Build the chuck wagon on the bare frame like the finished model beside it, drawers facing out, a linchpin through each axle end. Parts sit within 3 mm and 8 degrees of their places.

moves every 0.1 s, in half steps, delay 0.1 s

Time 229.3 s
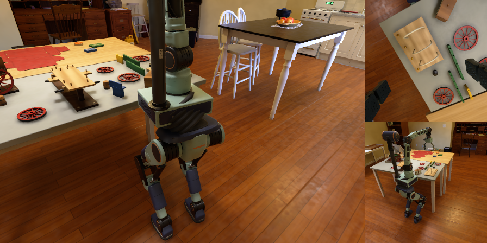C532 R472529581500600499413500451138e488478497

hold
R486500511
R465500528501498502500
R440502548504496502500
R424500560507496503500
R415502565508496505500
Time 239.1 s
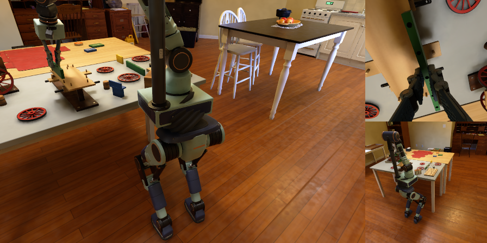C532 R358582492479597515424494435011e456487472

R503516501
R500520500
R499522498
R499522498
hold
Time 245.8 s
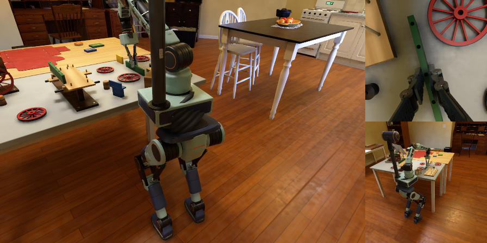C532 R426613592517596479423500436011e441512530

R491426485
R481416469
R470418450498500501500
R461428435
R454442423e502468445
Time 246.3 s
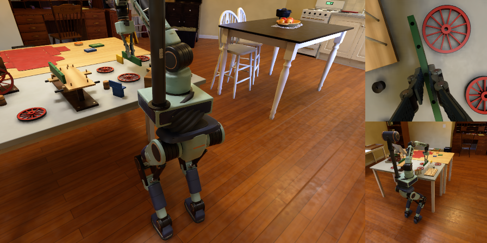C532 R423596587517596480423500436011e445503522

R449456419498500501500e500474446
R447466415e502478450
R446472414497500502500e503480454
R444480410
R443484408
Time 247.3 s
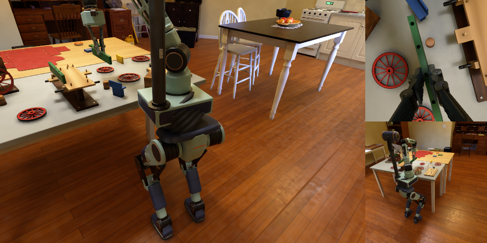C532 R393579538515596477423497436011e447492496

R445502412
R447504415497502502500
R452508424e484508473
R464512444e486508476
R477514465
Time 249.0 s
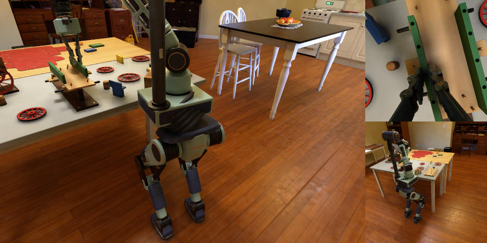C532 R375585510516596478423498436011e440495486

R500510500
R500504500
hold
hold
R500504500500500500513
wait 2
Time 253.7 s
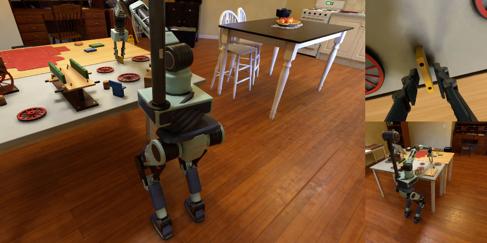C532 R394613631483597519424500435031e441523540

R502500499500500500469
hold
hold
hold
hold
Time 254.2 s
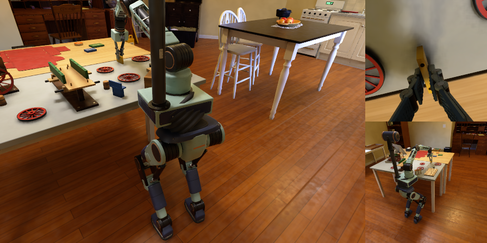C532 R394613631483597519424500435011e441523540

hold
hold
hold
R500474500e499494494
R498446497500498500500e502486492
R493420485500490500500e509472488
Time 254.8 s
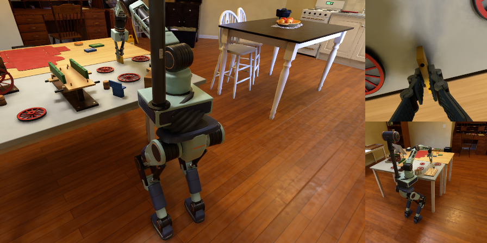C532 R394611631483597519424500435011e441523540

R489412474499482498500e510468485
R481410457497476495500
R475418443497470495500
R470428427497464495500
R467438417497462495500
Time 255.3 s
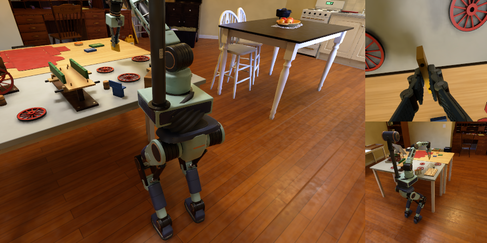C532 R390588622482597515437500423011e443514534

R464452412497464495500
R460460410498466497500
R459466405496464498500
R460474403496464498500
R460480403497464499500
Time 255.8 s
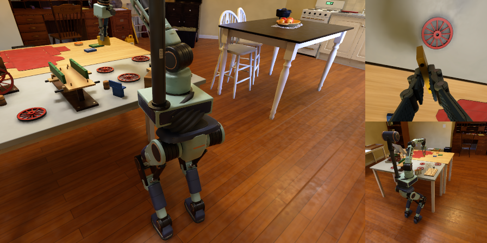C532 R380575598482598507467501405011e445503522

R457482402497466499500
R458486404497466499500
R457490402498464501500e498484462
R456492400498462501500
R456494400498464501500
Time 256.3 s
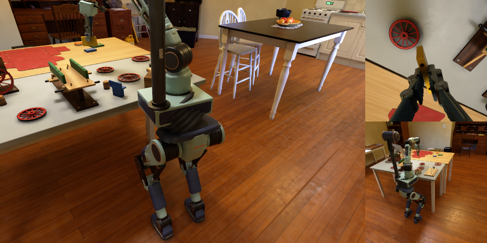C532 R369570570481598499501499400011e446497510

R458498399497464502500
R458498399497464502500
R458498399498464504500
R459502401498464504500
R463504408498466504500
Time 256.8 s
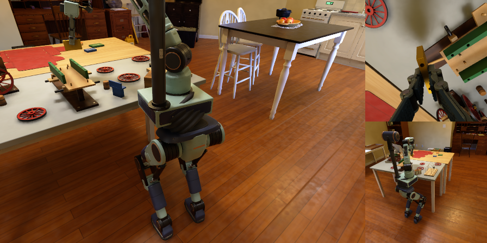C532 R357569542481598491535498406011e446494502

R465512418498470504500
R474534441498472504500
R487552466499476505500
R495548487499482505500
R498536497499488503500
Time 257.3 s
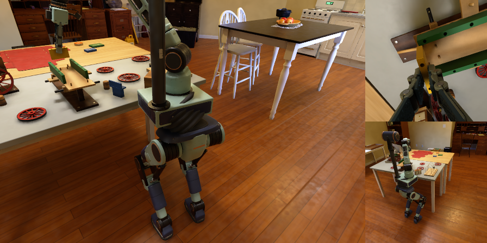C532 R350576523481597484560499420011e443495499

R501528502
R502520503497498499500
R502508503498500501500
hold
R502502503e499500494
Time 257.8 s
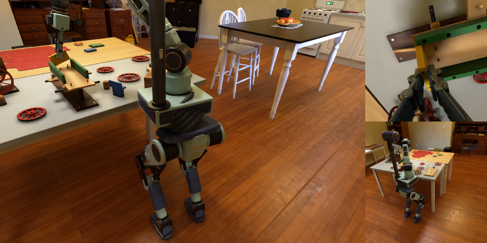C532 R349580522480597483565500424011e442496500

R502478503497502502500
R502448503496500505500
R501414502495500508500
R500398500494500506500
R500390500494500506500
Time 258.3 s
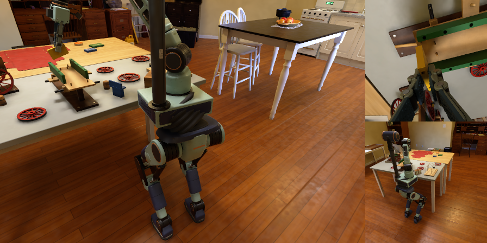C532 R349570523477595480565500424011e445494500

R502392499492500507500
R502398499493500509500
R501410502493500509500
R502440503494500506500
R503478505494500506500
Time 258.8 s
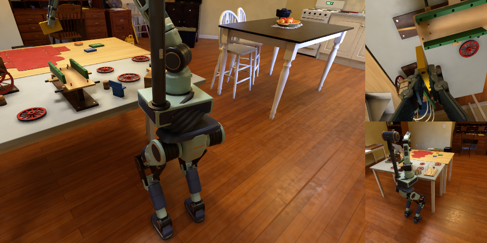C532 R350542523471592475565500424011e448493502

R502518503496500505500
R504544502496500505500
R501570502496500505500
R499592503494500506500e510492494
R498602501495500508500
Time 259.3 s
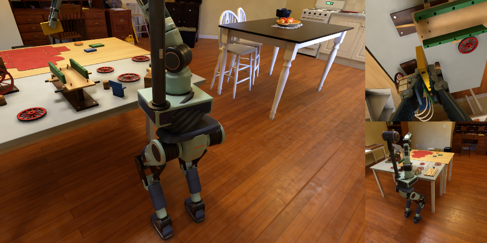C532 R350548524466590471565500424011e452491503

R500604500495500508500
R501602502495500508500
R501596502494502506500
R500574500496500505500
R500548500498500504500
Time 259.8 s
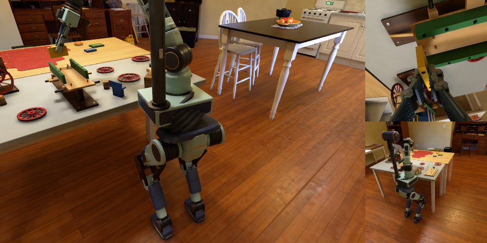C532 R350575524460585466565499424011e451491505

R500526500
hold
hold
hold
hold
R502504499
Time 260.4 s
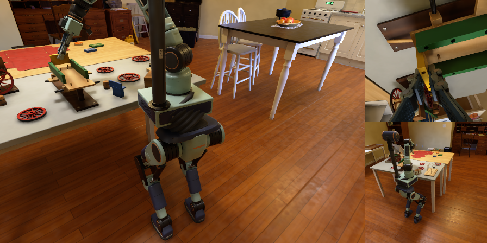C532 R350582524459584465565500424011e451492507

R502508499
R500516500
R500520500
R500522500
R500518500
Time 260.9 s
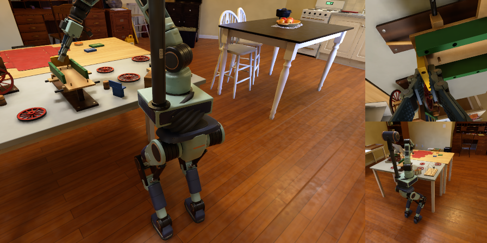C532 R350585523459584465565499424011e450493507

R500510500
hold
hold
R500502500500500500511
hold
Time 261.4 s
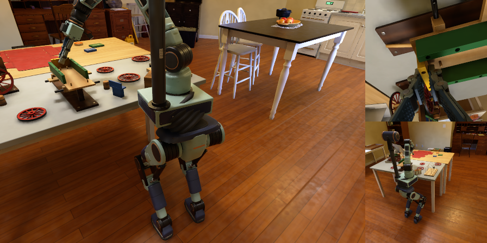C532 R350587523459584465564500424011e449493508

hold
hold
R501496502
R506474506
R511450510501502497500
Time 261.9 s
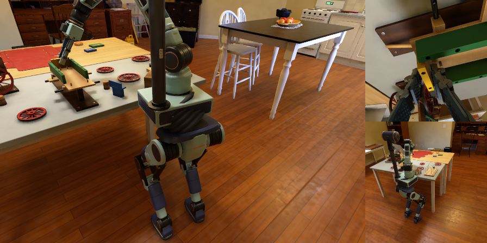C532 R350587523459584465565500424022e449493508

R511440514502514485500
R503442517504524472500
R491456520507532465500
R480468526511536463500
R473480528512538465500
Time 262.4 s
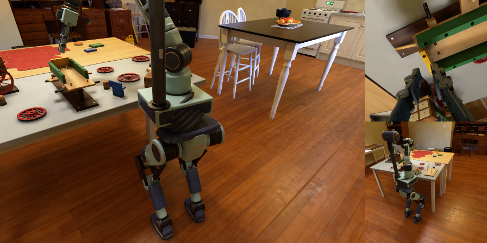C532 R352573528470592474551492414022e448493504

R469490530513540467529
R466496530515540470500
R466502525516536472500
R475508517514528477500
R486514511511520487500
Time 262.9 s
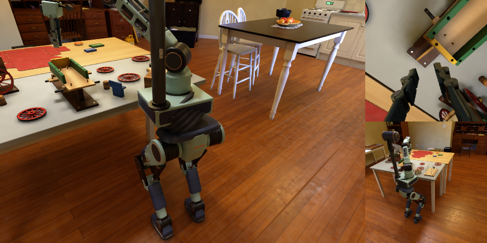C532 R343570536494600494514495401041e427512504

R494508506506512494500
hold
hold
hold
B500501501
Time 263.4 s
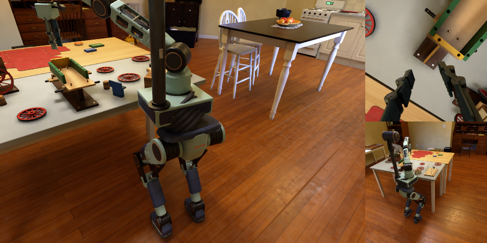C532 R342572537500600499504499400051e421521506

B499505503
B497511506
B496517510
B495522513
B494526515
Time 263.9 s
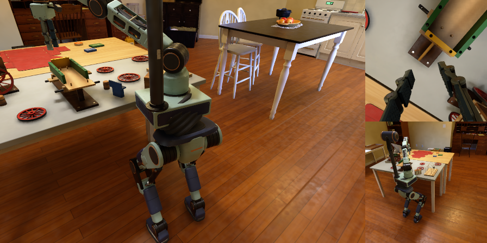C532 R337572532500600499506499400051e417521502

B492530517
B491533519
B491534520
B492534520
B492534520
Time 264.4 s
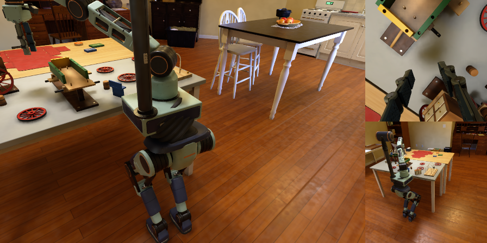C532 R321572508500600499513499401051e403521484

B491534520
B491533519
B493529517
B494525515
B495521513
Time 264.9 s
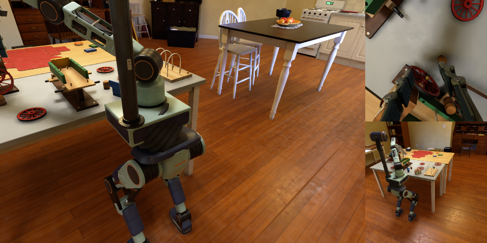C532 R306572482500600499520499402051e390521464

B496517510
B497512507
hold
hold
hold
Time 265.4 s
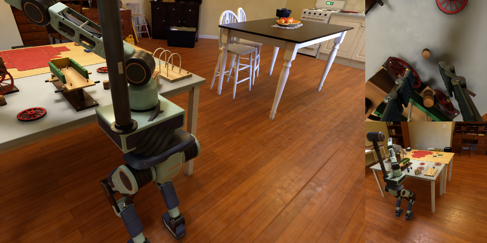C532 R300572470500600499523499403051e384521454

hold
hold
hold
R499514498500504500500
R497534495500508500500
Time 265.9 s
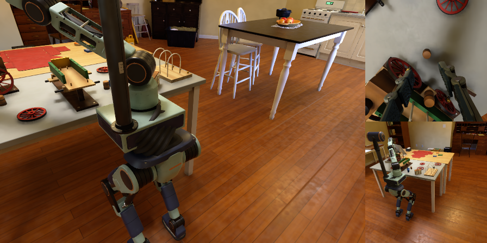C532 R300572470500600499523499403051e384521455

R497558495500514500500
R499578498500520500500
R499594498500522500500
R500594500500522500500
R500574500500518500500
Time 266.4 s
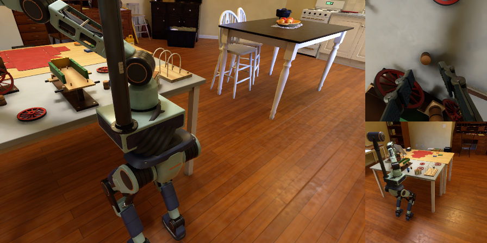C532 R300592469501600499507499400051e385519451

R500556500500514500500
R498528501
R500508500
hold
hold
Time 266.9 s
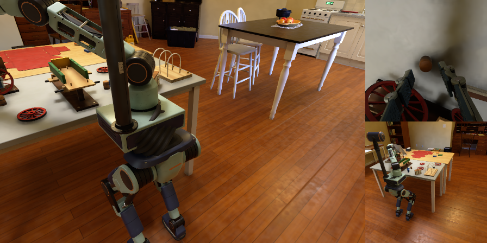C532 R300602469501600499498499400051e384520450

R500526500502502499500
R498552501
R498564501500500500500
R500558500
R500544500
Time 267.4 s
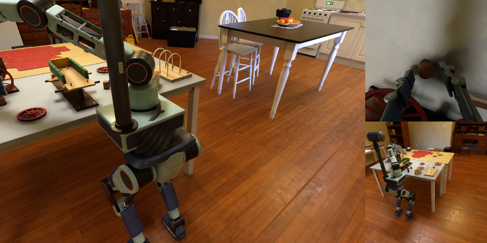C532 R299611469501600499498499400051e383523450

R500526500
R500512500
hold
R500500500
R500500500500500500468
hold
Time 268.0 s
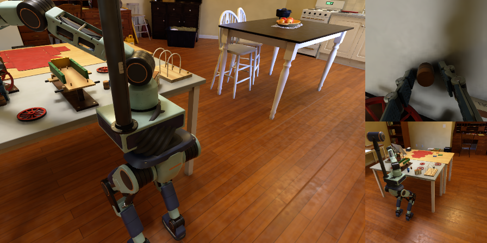C532 R300618469501600499498499400051e382525450

hold
hold
hold
hold
hold
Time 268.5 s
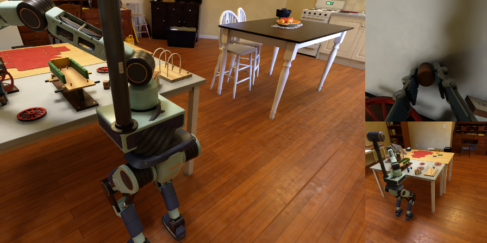C532 R299618469501600499498499400030e382525450

hold
R501476502500498500500
R503450501500496500500
R511424503500488500500e519468496
R522410505500480500500e527456495
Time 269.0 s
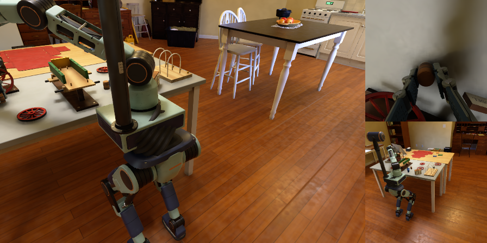C532 R300613469501600499499499400029e383523450

R539408511500474500500
R555416518500470500500
R572432522499470498500
R585444526501470497500
R593462526501470497500
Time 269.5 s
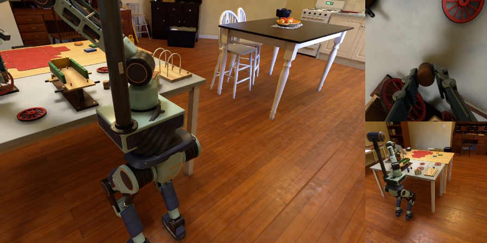C532 R312590473500600499524499403029e396505450

R595474527501470497500
R602484530501470497500
R601492528499472498500
R598500527499472498500
R590506525501472497500
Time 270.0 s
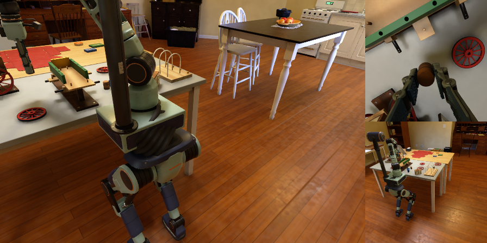C532 R338583481500600499550500414029e418488452

R565514519502478499500
R540518513500486500500
R519510505
hold
R500500500501500497500
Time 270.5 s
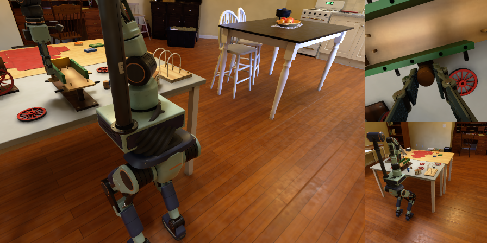C532 R354586486500600499564500424029e429483453

hold
hold
R500504500
R498510501
R498516501
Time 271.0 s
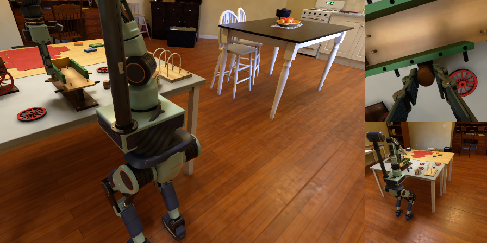C532 R354586486501600500564499424029e428483453

R500520500
R500520500
R500518500
R500510500
hold
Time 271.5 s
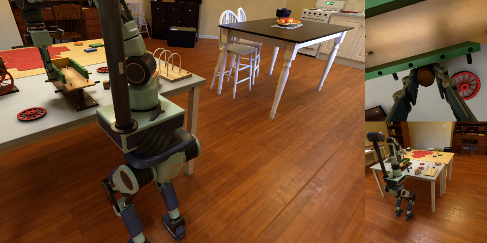C532 R354591486501600500564499424029e427484454

hold
R500502500500500500511
hold
hold
hold
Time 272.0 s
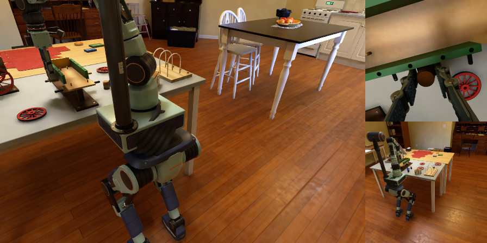C532 R354592486501600500564499424040e427484454

hold
hold
R500484500
R500458500
R501442506500502500500
R507442519
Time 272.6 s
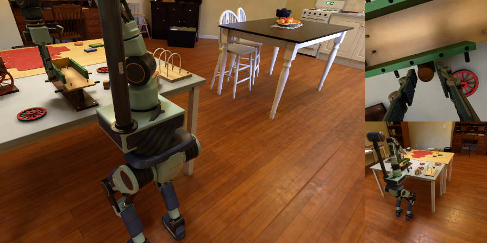C532 R354587486501600500564499423041e428484453

R515454540501510502500
R523468565502520503500
R530480585505536504500e509496507
R533488594507552508500e508496505
R535492593506562510500
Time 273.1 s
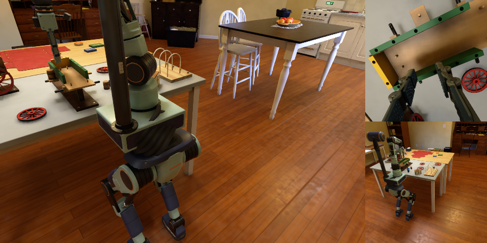C532 R359576499499600502551502414041e432482455

R535494589506564510500
R532496588507566512540
R534498587505568513540
R536500588505568516540
R536500588503566517540
